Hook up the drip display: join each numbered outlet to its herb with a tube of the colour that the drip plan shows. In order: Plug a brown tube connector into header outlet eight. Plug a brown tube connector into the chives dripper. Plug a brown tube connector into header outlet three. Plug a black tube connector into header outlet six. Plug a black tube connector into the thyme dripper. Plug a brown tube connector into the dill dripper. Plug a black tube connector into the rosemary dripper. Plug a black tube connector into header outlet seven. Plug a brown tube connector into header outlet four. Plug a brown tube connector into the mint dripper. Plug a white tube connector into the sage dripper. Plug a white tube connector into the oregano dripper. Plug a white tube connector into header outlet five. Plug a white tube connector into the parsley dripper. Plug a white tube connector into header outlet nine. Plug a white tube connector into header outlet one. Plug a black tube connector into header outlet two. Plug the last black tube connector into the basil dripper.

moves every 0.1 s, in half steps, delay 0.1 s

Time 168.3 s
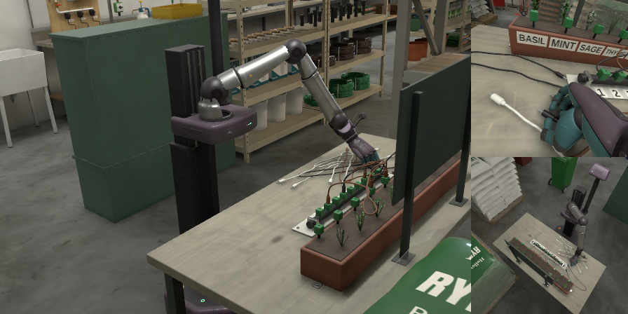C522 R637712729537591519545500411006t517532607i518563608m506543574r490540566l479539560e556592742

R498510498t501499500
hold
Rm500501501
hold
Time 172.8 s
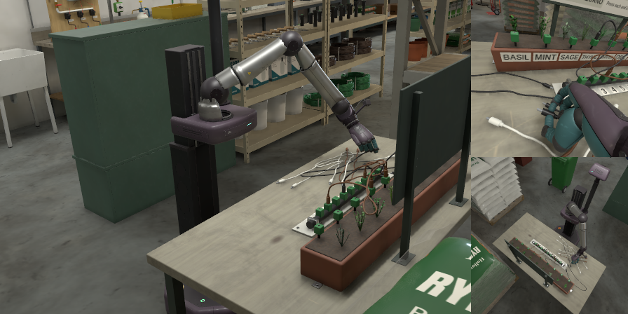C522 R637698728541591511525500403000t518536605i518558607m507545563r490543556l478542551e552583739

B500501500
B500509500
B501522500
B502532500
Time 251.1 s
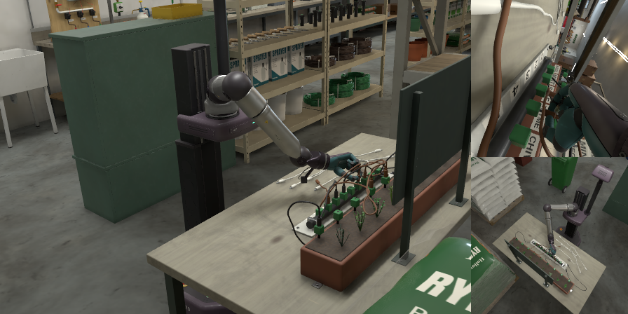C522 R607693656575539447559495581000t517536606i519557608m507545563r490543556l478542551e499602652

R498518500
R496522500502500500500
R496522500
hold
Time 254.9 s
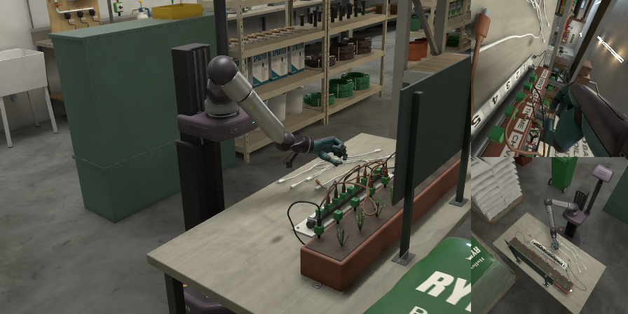C522 R594680665576539448559493581009t517530606i518564608m506544574r490540566l479539560e488588656

R474498518512512519500t501504499i501496499m500500498r500500498l500501498
R468498521520516528500t500501500i500499500m501500500r499500500l500501500
R470498522523518532500t500503499i500497499m500500499r500500499l500500499
R475498516527520532500t500498501i500501501m500500502r500500501l500500501
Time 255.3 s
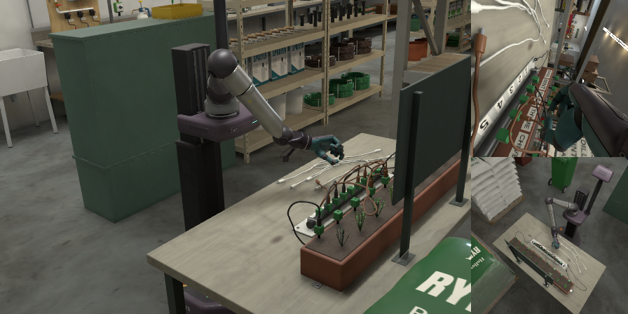C522 R591680667568550447564493576005t518533606i518562607m506543573r490540565l479539559e488583658

R477498516529522533500t500500499i500498500m500500501
R477498516529522533500t500498501i500500501
R479498516531522533500
R477498514532520531500
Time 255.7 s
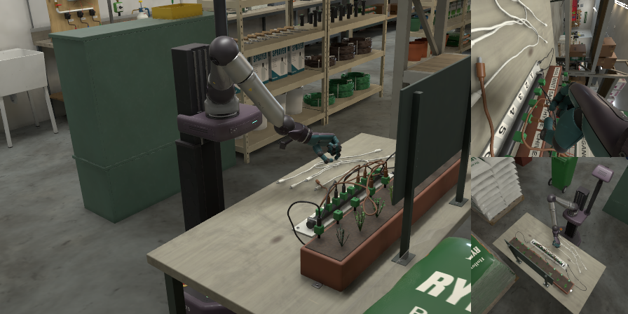C522 R586681669551570450574494567006t518532606i518562608m506543574r490540566l478539559e490574664

R477498514534520531500
R477498514534520529500
R477498514534522527500
R477500514536522527500
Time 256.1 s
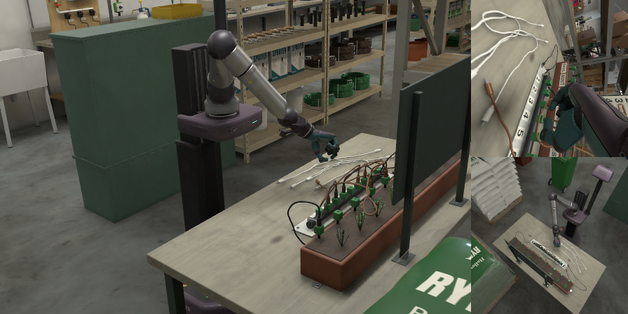C522 R581682672530587461583496556006t518531606i518562608m506543574r490540566l478539559e488569668

R477502512536522525500
R477506512538520525500
R479508512538520523500
R481510510538520521500
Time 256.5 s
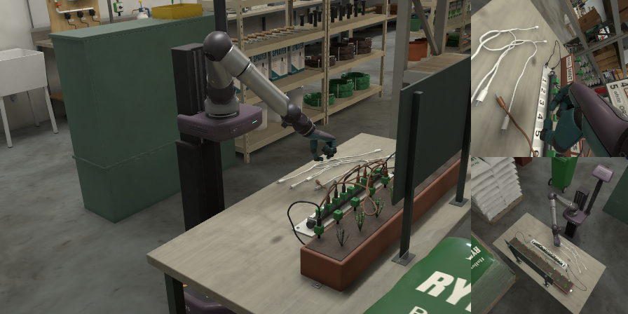C522 R578683675516596476589497546006t518531606i518562608m506543574r490540566l478539559e485570667

R481512510539520519500
R481516510541522519500
R483520509541522517500
R487522507541522515500
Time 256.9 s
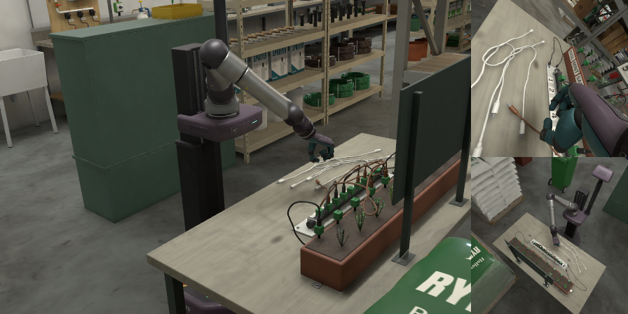C522 R574686677502600499594499533006t518531606i518562608m506543574r490540566l478539559e481577661

R490524505541520515500
R490524505541520513500
R492526503543520512500
R494534503543520512500
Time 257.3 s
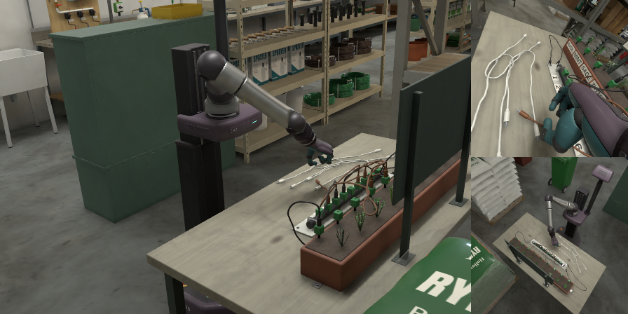C522 R572689679496598520597499523006t518531606i518562608m506543574r490540566l478539559e479584657

R494542503541520509500
R492552503530514506500
R492558505
R494544505
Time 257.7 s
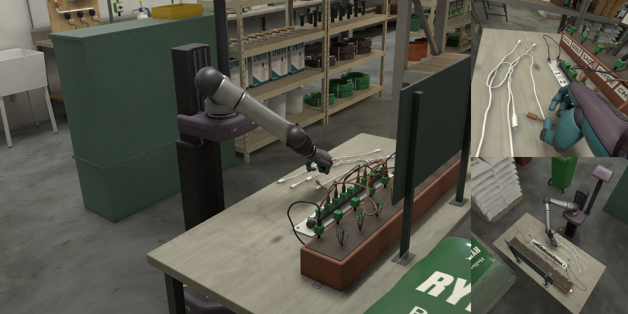C522 R571696680494591541599500513006t518531606i518562608m506543574r490540566l478539559e477596652

hold
R498508502
hold
hold
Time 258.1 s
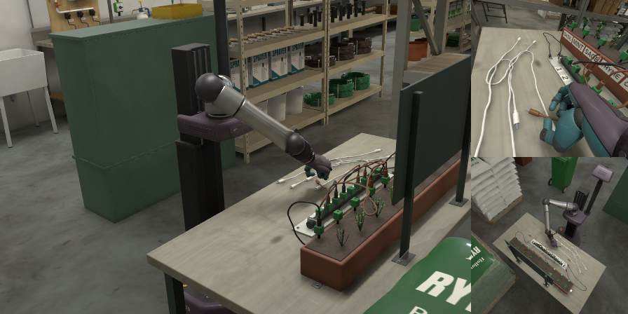C522 R571701680494591542599500513006t518531606i518562608m506543574r490540566l478539559e477601651

hold
R502514518
R507528535500498500500
R510538545
R510538543500496500500
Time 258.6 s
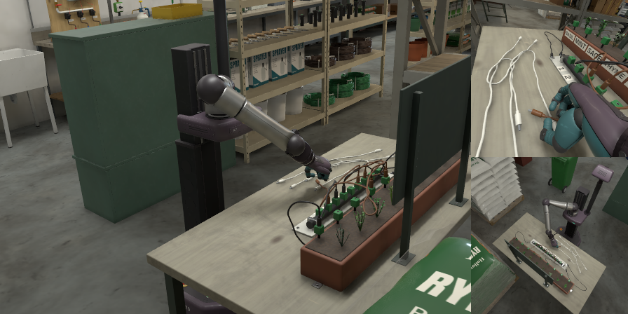C522 R572703683494591542599500513006t518531606i518562608m506543574r490540566l478539559e478602651

R507536535
R504534524
R501530514
R500528506
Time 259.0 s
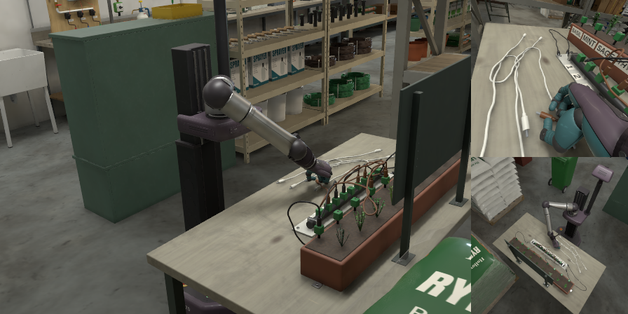C522 R573709688493591542599500515006t518531606i518562608m506543574r490540566l478539559e483606650

R500524504
R500518502
R500512502
hold
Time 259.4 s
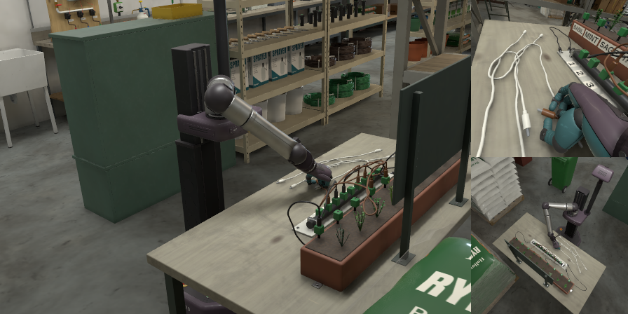C522 R573713689493591542599500515006t518531606i518562608m506543574r490540566l478539559e484610649

hold
Rm500500501r500500501
hold
Ri500501500
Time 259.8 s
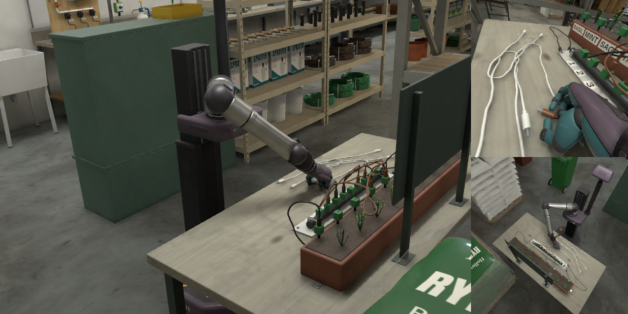C522 R573714689494591542599500515006t518531606i518562608m506543574r490540566l478539559e484610649

hold
R498500502m499501501
R498496502t499500500i499501500
R498494502
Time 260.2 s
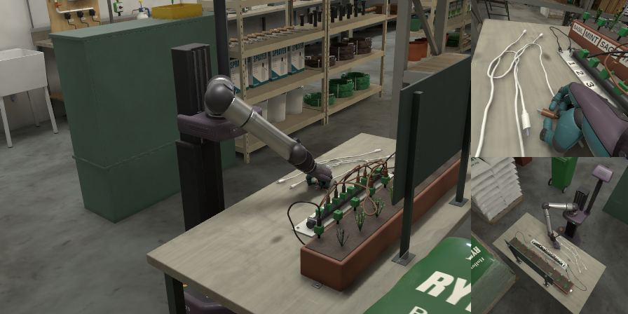C522 R573713689494591541599500515007t518531606i518562608m506544574r490540566l478539560e484610649

hold
hold
Ri500499500
Rm500499500
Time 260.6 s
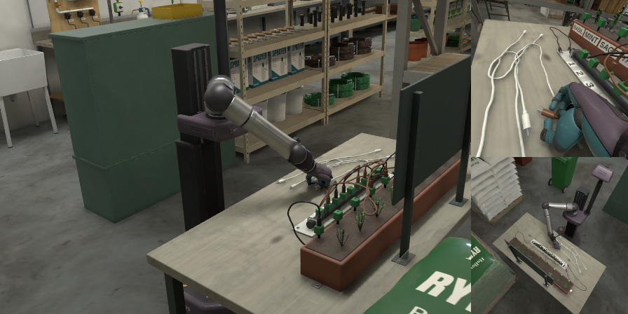C522 R573713689493591542599500515007t517531606i518563608m506544575r490540566l478539560e484609649

hold
Rt501500500r500501500
hold
hold
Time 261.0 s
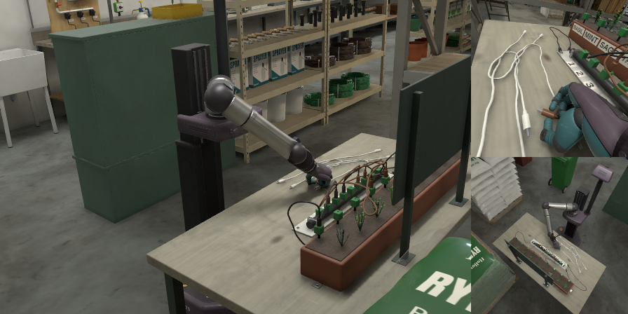C522 R573713689493591542599500515006t517531606i518562608m506543575r490540566l478539560e484609649

R498502502
hold
Rr500499500
hold
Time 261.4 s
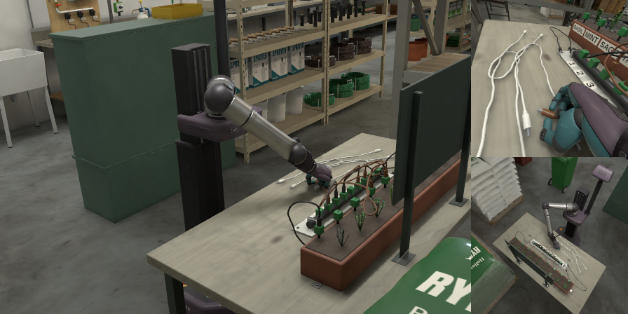C522 R573713689493591542599500515006t518531606i518562608m506543575r490541566l478539560e484610649

R500500500
Rm501501499
hold
hold
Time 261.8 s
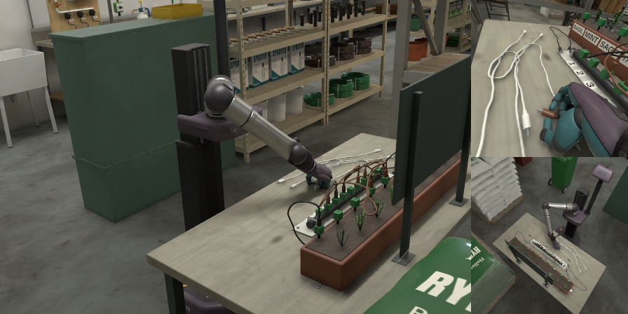C522 R573713689493591542599500515006t518531606i518562608m506544574r490540566l478539560e484610649

Rr499500500
Rt500505500i501495500m499500501
Rr500501500
Rr501500500
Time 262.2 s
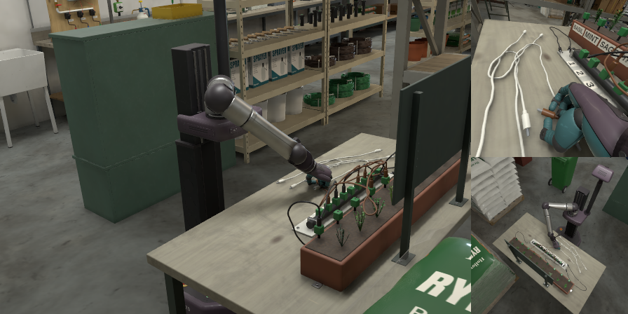C522 R573713689493591542599500515003t518533607i518560608m506544574r489540566l478539560e484610649

Rt500500499i500498499
Rt500507495i501492495m500500498r500500498l501500498
Rt502514491i503485491m500500497r500500497
Rt502518490i503483490m500500497l501500497
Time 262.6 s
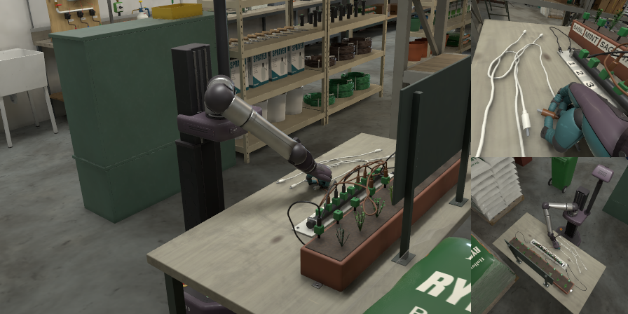C522 R573713689493591542599500515001t518535605i518558607m506544573r490540565l479539559e484610649

Rm500500497r500500497
Rm500500497r500500497l500500498
Ri503483489m500500497r500500497l500500498
Rt502518490m500500497r500500497l500500498
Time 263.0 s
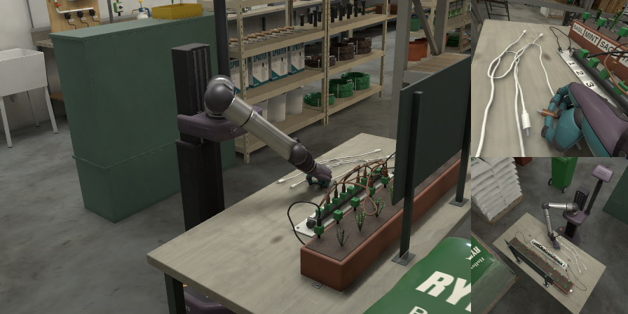C522 R573713689493591542599500515000t518536606i520557608m506544569r490540562l479539556e484610649

hold
Rm500500497r500501497l500501498
R498498502
R498486502m500500497l500501498
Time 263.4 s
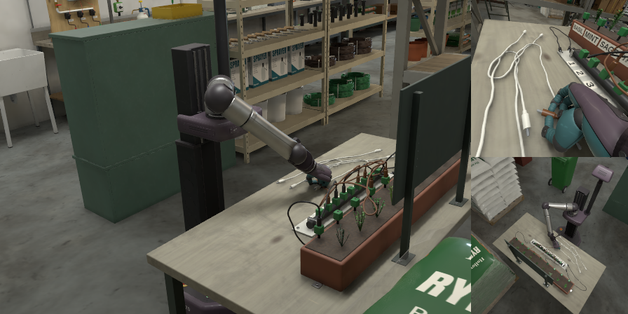C522 R573713689493591542599500515000t517536606i518557608m506544566r491541558l479540553e484610649

R498470502r499501498l500501498
R500446502
R502426502m500501499r499501499l500501499
R508400505494498500500
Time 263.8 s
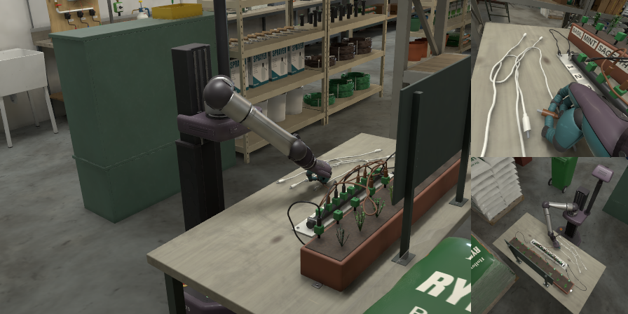C522 R573708689493591542599500515000t517536606i518557608m506544564r490541556l478541551e483607649

R513380509486496497500r500502499
R521366512476496494500
R525360516466494493500
R534364521459492491500
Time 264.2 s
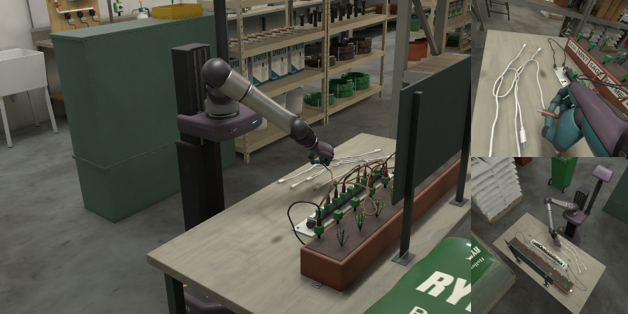C522 R576686690495595531599500517000t517536606i518557608m506545563r490543556l478542551e483584658

R546370526455492490500
R567386534455492488500
R587400539453492488500
R603422545453492488500
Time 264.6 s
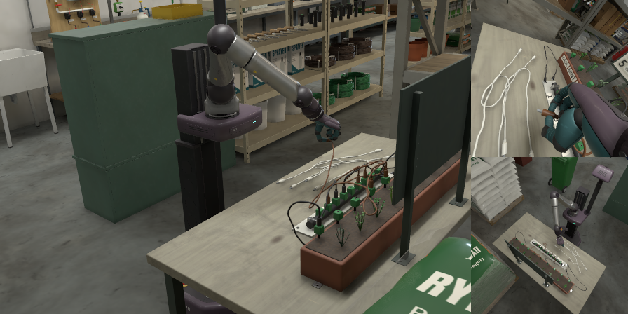C522 R586667693499600506598499521000t517536606i518557608m506545563r490543555l478542551e492561676

R613440545453492486500
R613456545457492484500
R607464543461492485500
R599470540463492485500
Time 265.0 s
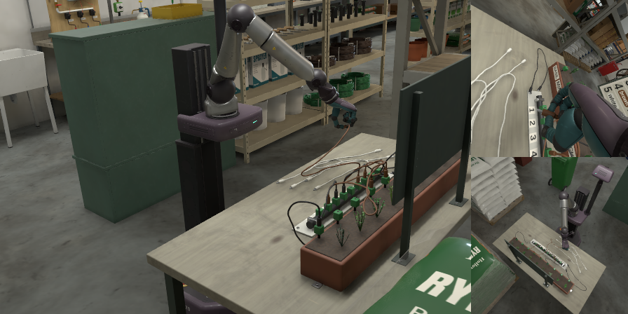C522 R603660698505599484597499525000t517536606i518557608m506545563r490543555l478542551e505551693

R593474538465494487500
R591476538465494487500
R591476536465494487500
R596476534463494485500
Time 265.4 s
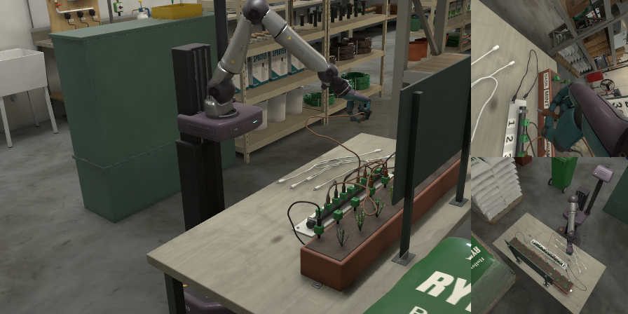C522 R619656704513593466596498529000t517536606i518557608m506545563r490543555l478542551e519548714

R600476532461494483500
R611474521459492483500
R620476506457492480500
R624482478455492480500
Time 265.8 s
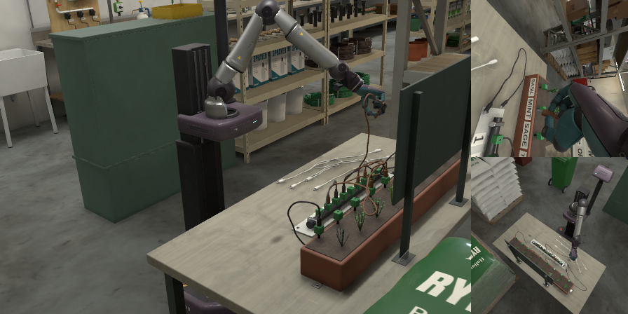C522 R636652707522583448594496533000t517536606i518557608m506545563r490543555l478542551e531552737

R620490454454492478500
R608496429454492478500
R598502412454490476500
R586514401456490478500
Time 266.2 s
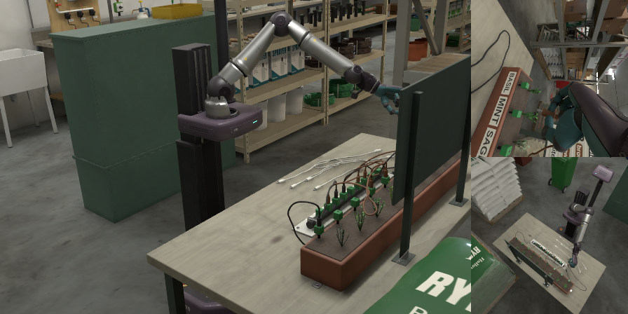C522 R658649697534562429592494539000t517536606i518557608m506545563r490543555l478542551e548571755

R581528398461492481500
R561550415469494483500
R541572437479496488500
R519580463487498493500
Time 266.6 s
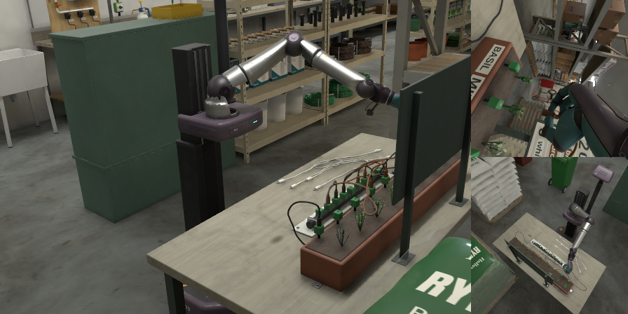C522 R670653684541546422590493544000t517536606i518557608m506545563r490543555l478542551e558587758

R506578480
R499566490
R497554494
R496542496
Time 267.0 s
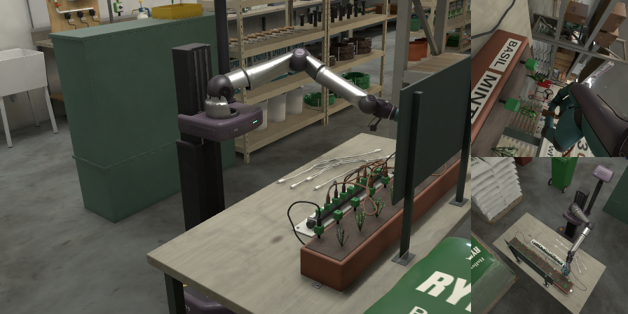C522 R672665681543542420589493545000t517536606i518557608m506545563r490543555l478542551e563604760

R496532496
R496522498
R496510498
hold
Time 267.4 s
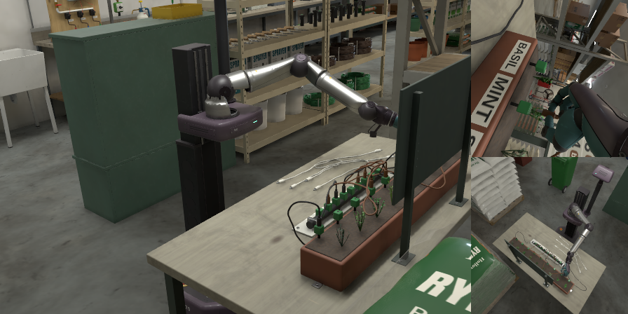C522 R672670681543542420589493544000t517536606i518557608m506545563r490543555l478542551e564610761

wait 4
R496496498
hold
hold
R496498500
hold
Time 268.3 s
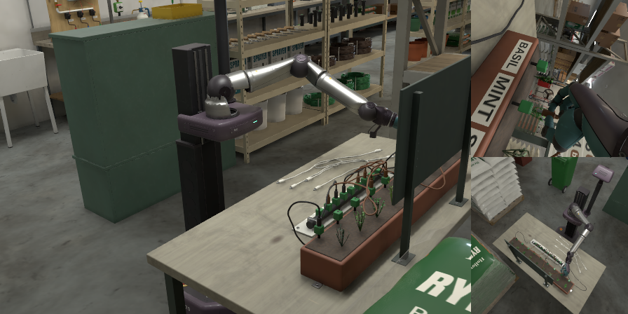C522 R671670681543542420589493544000t517536606i518557608m506545563r490543555l478542551e564610761

hold
R498504498496502502500
R498510498492502501500
R500512498
R498512500496502502500
R498508500
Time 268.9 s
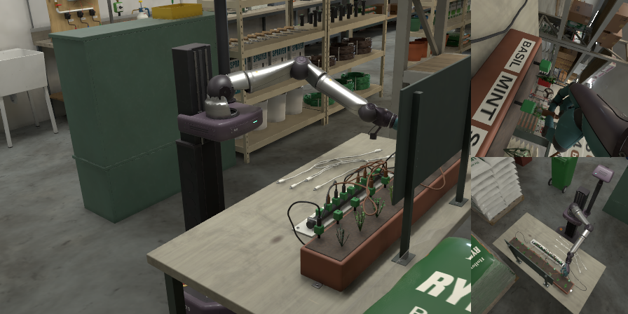C522 R671672680542540418590495544000t517536606i518557608m506545563r490543555l478542551e564614762

R496508500
R496508500
R498508500
R498508500
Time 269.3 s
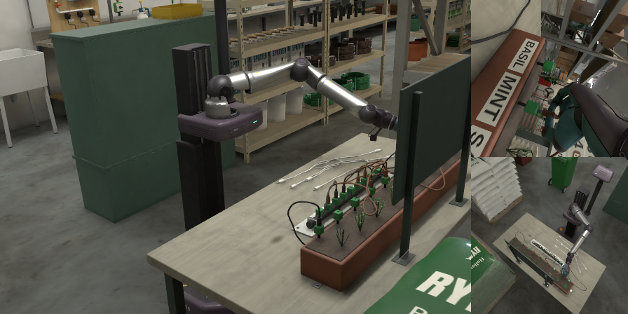C522 R672673680541540418590496543000t517536606i518557608m506545563r490543555l478542551e565615762

hold
hold
hold
R496502498
R496502496
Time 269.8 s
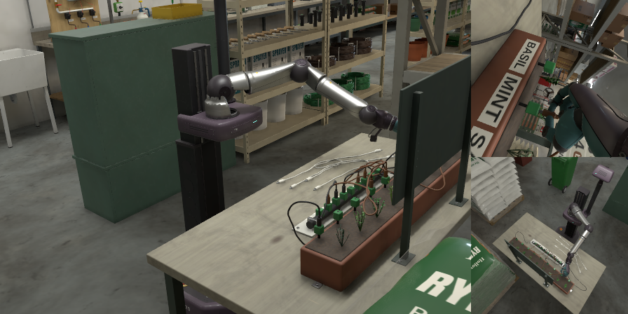C522 R672674680541540418590496543000t516536606i518557608m506545563r490543555l478542551e565616762

R497506494500500498500
R496512496
R496518496
R494520498
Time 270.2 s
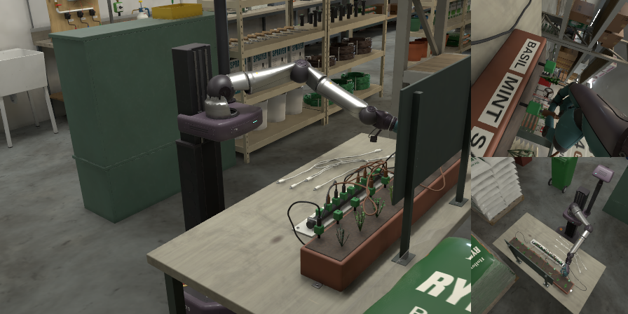C522 R672674680542540418590495543000t516536606i518557608m506545563r490543555l478542551e565617762

R494520498
R494520498500500500500
R494518498
R494514498
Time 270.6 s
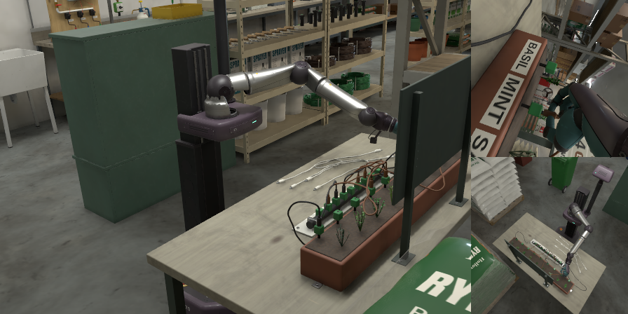C522 R672676680542540418590495544000t515536606i518557608m506545563r490543555l478542551e565619762

R494512500500502500500
hold
R492512499500500500500
R492512499500500500500
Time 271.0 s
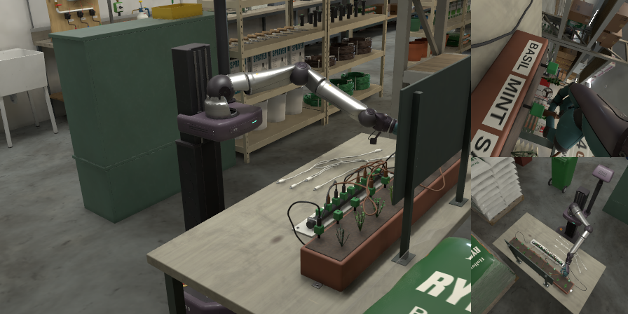C522 R672676680542539418590494543000t515536606i518557608m506545563r490543555l478542551e565619762

hold
R494512500
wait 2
R494506500
R494500500t505513493i503486493
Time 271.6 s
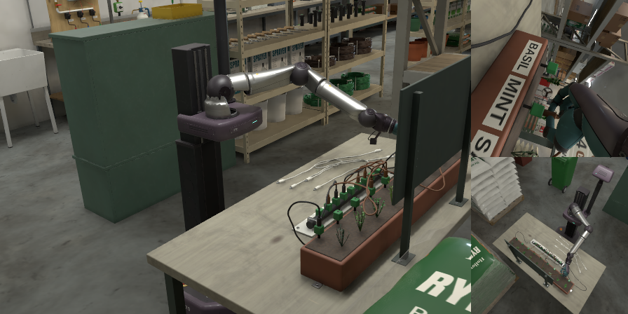C522 R672676680542539418590494543000t515536606i518557608m506545563r490543555l478542551e565619762

R494498500t502505498i501495498
Rt500499500i500501500
Rt499496501i500503499
Rt499495501i499504499
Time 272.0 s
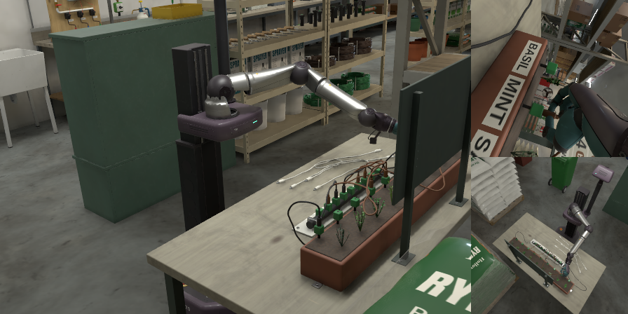C522 R671676680542540418590494543001t516536606i518558608m506545563r490543555l478542551e565618763

hold
Rt500499499i500502500
Rt501500499i500502500m500499504r500499502l500499501
R496498502t502499499m500500506r500498506l501498505
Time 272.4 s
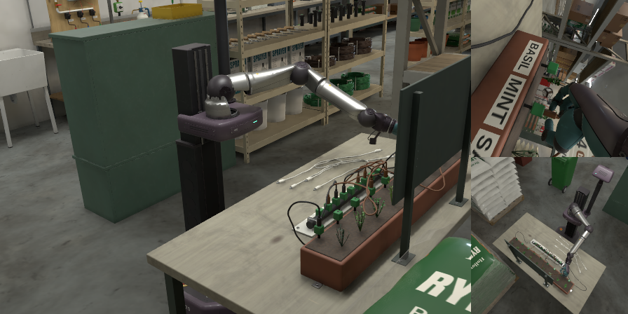C522 R671676680542540418590494543007t515531606i518563607m506545563r490543556l478542551e565619763

R491496509t502499500m500500506r500498504l500499504e495510516
R486494521m500500506r500497504l501498504e492508525
R481492535m500499505r500498504l501498503e485502539
R476484544m500500502l501499503e480486545
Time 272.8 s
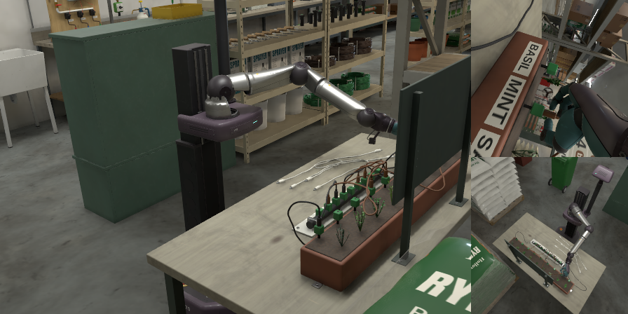C522 R670676681542540418590494543008t517531606i518564607m506544570r490541561l478540555e564619765

R472464550m500500502e476466548
R472442550r500500502l500500501
R474424544l500500501
R479420534m500500501r500501501l500500501
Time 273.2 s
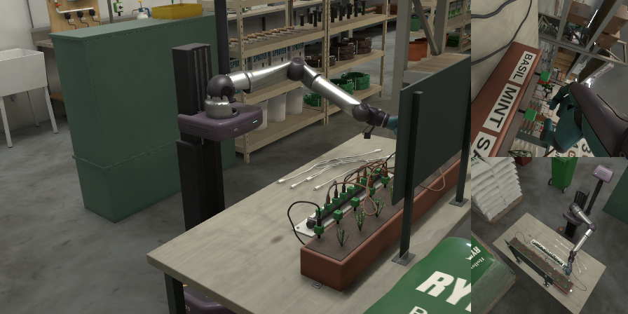C522 R667672689542539418590494544008t517531606i518564607m506544573r490539564l479539558e560615772

R486440521r500501501
hold
hold
hold
